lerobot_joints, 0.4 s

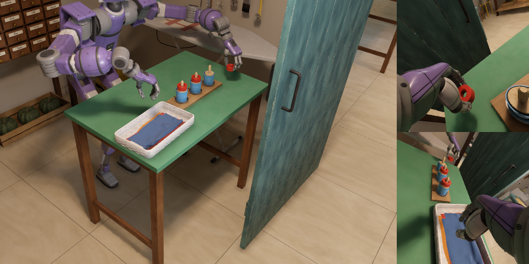R joints 110 63 -71 105 97 -64 -16, 523 -201 952, 0 0 -100, 56 83 0, 21, tips 15 29 124, 21 64 125, 4 65 125, -13 65 122. L joints 87 66 -49 97 64 -66 23, 586 350 909, 1 0 -100, -100 7 -1, 41, tips 15 -18 124, 24 -74 125, 6 -74 126, -10 -42 56. Torso joints 361. Base. Camera 1549 -1184 1853, -47 63 -61, 77 63 5
{"right_j1.pos": 109.7, "right_j2.pos": 63.1, "right_j3.pos": -70.8, "right_j4.pos": 105.1, "right_j5.pos": 96.9, "right_j6.pos": -64.3, "right_j7.pos": -16.4, "right_grip.pos": 21, "right_thumb_x.pos": 15.2, "right_thumb_y.pos": 29.1, "right_thumb_z.pos": 124.4, "right_index_x.pos": 21.1, "right_index_y.pos": 64.2, "right_index_z.pos": 125.4, "right_middle_x.pos": 4.4, "right_middle_y.pos": 65.2, "right_middle_z.pos": 124.9, "right_ring_x.pos": -12.6, "right_ring_y.pos": 65.0, "right_ring_z.pos": 121.9, "left_j1.pos": 87.5, "left_j2.pos": 65.6, "left_j3.pos": -49.3, "left_j4.pos": 96.7, "left_j5.pos": 64.0, "left_j6.pos": -65.7, "left_j7.pos": 22.8, "left_grip.pos": 42, "left_thumb_x.pos": 15.0, "left_thumb_y.pos": -18.1, "left_thumb_z.pos": 124.3, "left_index_x.pos": 24.0, "left_index_y.pos": -73.7, "left_index_z.pos": 125.2, "left_middle_x.pos": 6.2, "left_middle_y.pos": -73.8, "left_middle_z.pos": 125.5, "left_ring_x.pos": -10.1, "left_ring_y.pos": -42.1, "left_ring_z.pos": 56.0, "t1.pos": 361.0, "forward.pos": 0.0, "left.pos": 0.0, "turn_left.pos": 0.0}

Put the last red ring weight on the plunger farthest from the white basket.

{"right_j1.pos": 109.7, "right_j2.pos": 63.2, "right_j3.pos": -70.7, "right_j4.pos": 105.2, "right_j5.pos": 96.9, "right_j6.pos": -64.2, "right_j7.pos": -16.4, "right_grip.pos": 22, "right_thumb_x.pos": 15.2, "right_thumb_y.pos": 28.3, "right_thumb_z.pos": 124.3, "right_index_x.pos": 20.9, "right_index_y.pos": 64.6, "right_index_z.pos": 125.3, "right_middle_x.pos": 4.4, "right_middle_y.pos": 65.2, "right_middle_z.pos": 124.9, "right_ring_x.pos": -12.6, "right_ring_y.pos": 64.8, "right_ring_z.pos": 121.8, "left_j1.pos": 93.1, "left_j2.pos": 66.4, "left_j3.pos": -50.3, "left_j4.pos": 103.4, "left_j5.pos": 63.4, "left_j6.pos": -73.4, "left_j7.pos": 31.2, "left_grip.pos": 27, "left_thumb_x.pos": 15.9, "left_thumb_y.pos": -33.9, "left_thumb_z.pos": 121.6, "left_index_x.pos": 22.9, "left_index_y.pos": -65.2, "left_index_z.pos": 123.5, "left_middle_x.pos": 6.2, "left_middle_y.pos": -65.7, "left_middle_z.pos": 123.3, "left_ring_x.pos": -10.1, "left_ring_y.pos": -42.1, "left_ring_z.pos": 56.0, "t1.pos": 360.9, "forward.pos": -0.1, "left.pos": 0.0, "turn_left.pos": 0.0}
